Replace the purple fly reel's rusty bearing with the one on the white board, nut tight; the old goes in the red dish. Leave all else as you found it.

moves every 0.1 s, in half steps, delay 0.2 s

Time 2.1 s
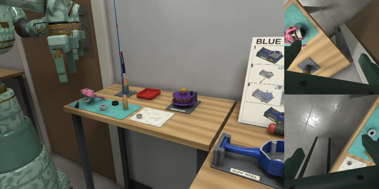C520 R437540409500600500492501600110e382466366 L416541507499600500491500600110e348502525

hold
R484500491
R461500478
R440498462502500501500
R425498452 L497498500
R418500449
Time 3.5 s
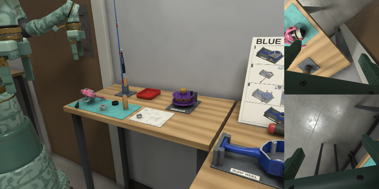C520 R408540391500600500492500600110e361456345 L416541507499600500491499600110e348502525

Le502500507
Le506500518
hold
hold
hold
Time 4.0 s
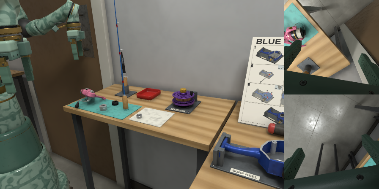C520 R409540391500600500492500600110e361456345 L416541507499600501491499600110e349502527

hold
B500499501
B500496505
B500493510
B501489514
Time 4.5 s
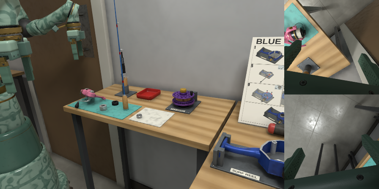C520 R409540391500600500491500600110e362456345 L416541507499600500490500599110e349502527

B501485518
R500500500 B501482523
B501479528
B502476531
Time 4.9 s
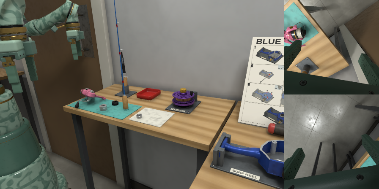C520 R415540390500600500486500599110e370456341 L415541506499600500484500599110e346502522

B502473535
B502470539
B502467543
B503464546
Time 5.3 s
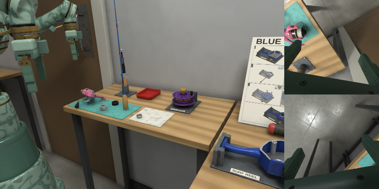C520 R425540389500600500475500597110e386456336 L412541505499600500474500597110e343502513

B503462548
B503459553
B504458555
B504456557
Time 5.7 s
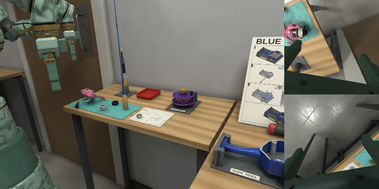C520 R440540389500600500461500592110e409456331 L410541502499600500460500591110e340502499

B504454559
B504453561
B505451563
B505450564
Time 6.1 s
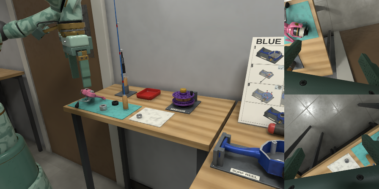C520 R457540392500600500445500583110e438456329 L407541498499600500443500582110e339502483

B505450564
B505449566
B505449566
B505449567
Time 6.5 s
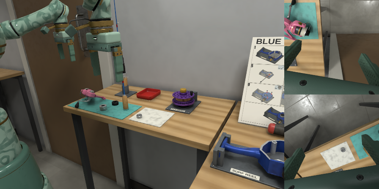C520 R476540400500600500429500570110e469456334 L405541493499600500428499569110e342502464

B505449566
B505450565
B504450564
B504451563
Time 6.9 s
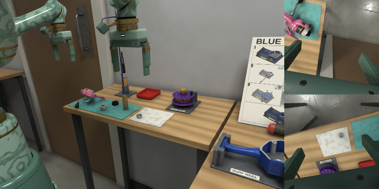C520 R492540411500600500416500554110e499456345 L405541488499600500415499553110e348502447

B505452562
B505453560
B504456558
B503458555
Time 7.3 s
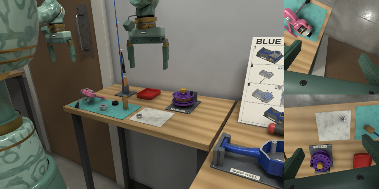C520 R506540424500600500407500537110e525456361 L405541483499600499407499536110e357502432

B503459553
B503461550
B503464547
B503466544
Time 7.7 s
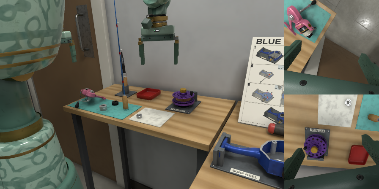C520 R514540437500600500402500521110e544456379 L406541478499600499402499520110e367502420

B502469540
B502472536
B502475532
B501478528
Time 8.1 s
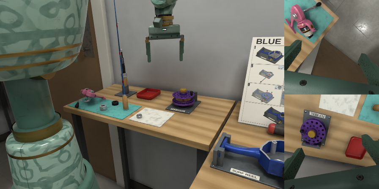C520 R520540449500600500400500509110e557456394 L407541475499600499400499508110e376502413

B501481524
B501484520
B501488515
B500492511
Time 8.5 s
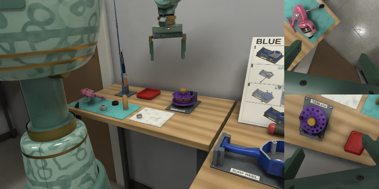C520 R523540456500600500400500501110e564456404 L408541474499600499400499500110e382502409

B500495506
hold
hold
hold
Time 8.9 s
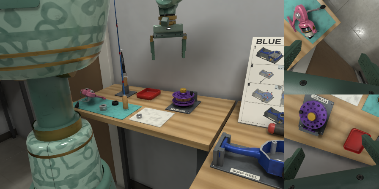C520 R523540458500600500400500499110e566456407 L408541473499600499400499498110e383502408

R506510492500526500490
R513522485500554500474
R519532477500576500500
R524538475500590500484
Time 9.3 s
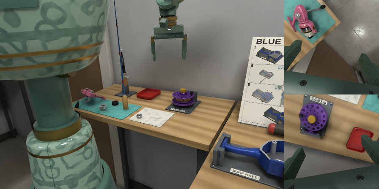C520 R525543456500600500402500519084e566457405 L408541473500600499400499498110e383502408

R525540474500594500500
R523542473500596500484
R525542471498598499500
R526540472498598499485
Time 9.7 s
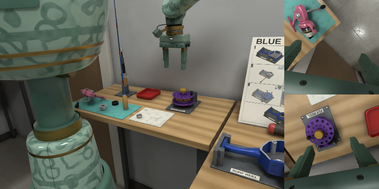C520 R530552450500600500438500579052e567458401 L408541473500600499400499498110e383502408

R525538474500596500500
R521536476500588500493
R517530480500570500500
R512520486500548500500
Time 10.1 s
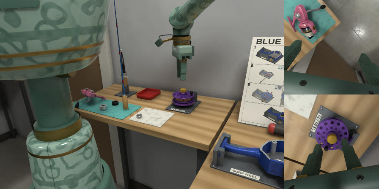C520 R536561445500600500506500600030e567460398 L408541473499600499400499498110e383502408

R506508492500526500500
R501502498
hold
hold
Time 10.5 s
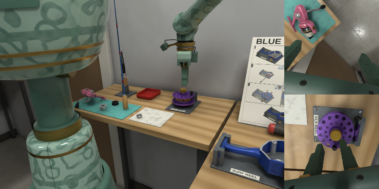C520 R537563443500600500530500596030e566461397 L408541473499600499400499498110e383502408

R497520510500510500500
R493542520500518500500
R494540516498514499500
R496526507501508498500
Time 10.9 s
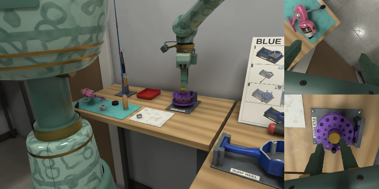C520 R537568445499600500536500593030e564465398 L408541473499600499400499498110e383502408

R499512502501504498500
R500502500
hold
R500498500500500500470
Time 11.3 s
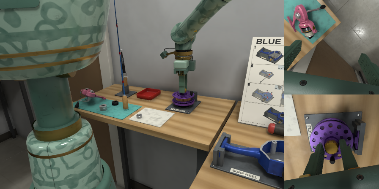C520 R536572446500600500540500592030e562468399 L408541473499600499400499498110e383502408

hold
hold
hold
hold
hold
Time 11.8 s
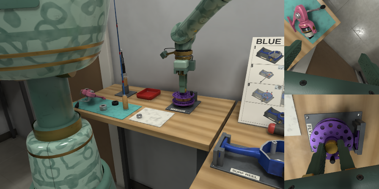C520 R536572446500600499539500592023e562468399 L408541473499600499400499498110e383502408

hold
hold
R500498503
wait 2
R500498503503456500500
R500498503503410500500
R502498501500392500500
R502498501500392500500e502490513
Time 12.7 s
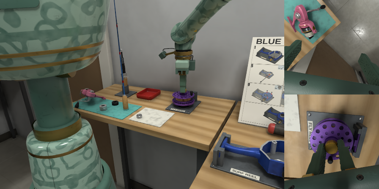C520 R536572446500600500507500600023e562468400 L408541473499600499400499498110e383502408

R503498503502392501500
R503498503502390501500
R502498504503390500500
R502498504503392500500
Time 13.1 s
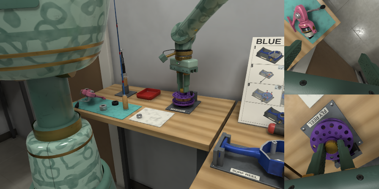C520 R536572446500600499432500573023e562466402 L408541473499600499400499498110e383502408

R502498504503392500500
R502498504503392500500
R502498504502392501500
R500498503502392501500
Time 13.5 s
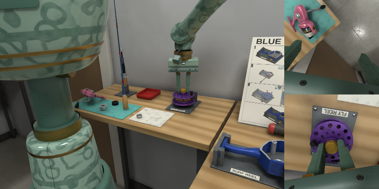C520 R536572446500600499400500500023e563465403 L408541473499600499400499498110e383502408

R500498503503392503500
R500498503502390501500e502490510
R500498503502392501500
R500498503502392501500
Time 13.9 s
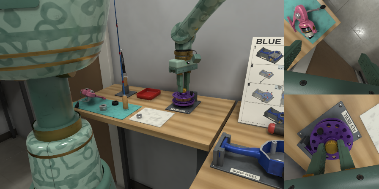C520 R536572446500600500432500427023e563464405 L408541473499600499400499498110e383502408

R500498503502392501500
R500498503502392501500
R500498503502392501500
R500498503502392501500
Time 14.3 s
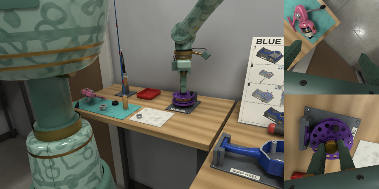C520 R536572446500600500507500400023e563463406 L408541473499600499400499498110e383502408

R500498503503392500500
R500498503503392500500
R500498503502390501500e501490511
R502498501502392501500
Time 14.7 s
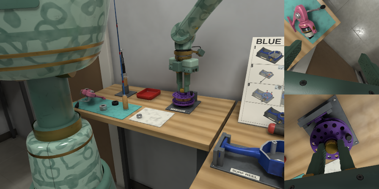C520 R536572446500600499578499437023e563462407 L408541473499600499400499498110e383502408

R502498501502392501500
R502498501503392503500
R502498501503392503500
R502498501502400501500
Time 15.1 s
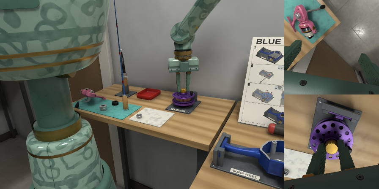C520 R536572446500600500599500514023e563461409 L408541473500600499400499498110e384502408

R502498501500438500500
hold
hold
hold
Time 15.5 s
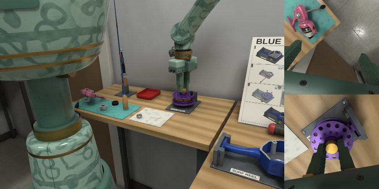C520 R536572446500600500581500558023e563460410 L408541473500600499400499498110e384502408

R502498501500498500510
R502498501500498500507
hold
hold
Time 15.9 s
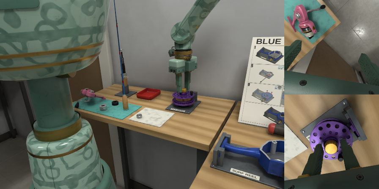C520 R536571446500600500581500559031e563460410 L408541473499600499400499498110e384502408

R498500499500526500500
R500500500500570500500
R500500500500598500500
R500500497500606500500
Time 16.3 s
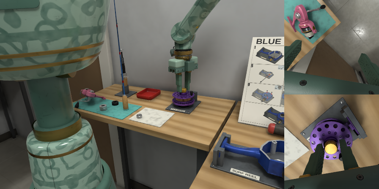C520 R536571446500600500593500537030e563461409 L408541473499600499400499498110e384502408

R500498497500610500500
R500498500500610500500
R499500502500608500500e498502499
R498500499498608499500
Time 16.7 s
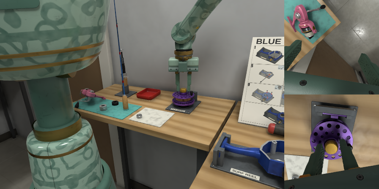C520 R537571446500600500590500456030e563462407 L408541473499600499400499498110e384502408

R500498500498608499500
R500500500500610500500
R500500500500610500500
R500498500500608500500
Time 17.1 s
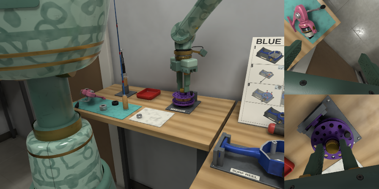C520 R536571446500600500527500404030e563462406 L408541473499600499400499498110e383501408

R498500499500608500500
R500500497499608502500
R500498500499608502500
R500498500498608499500
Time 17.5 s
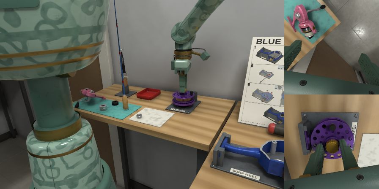C520 R536571446500600500447500415030e563464404 L408541473499600499400499498110e383501408

R500500500498610499500e500502500
R500500500500608500500
R500500500500608500500
R500500497497610500500
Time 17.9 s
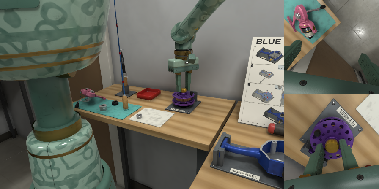C520 R536571447500600500402500482030e563464404 L408541473499600499400499498110e384502408

R498498499500610500500
R500498500500608500500
R500500500500608500500
R498500499498608499500
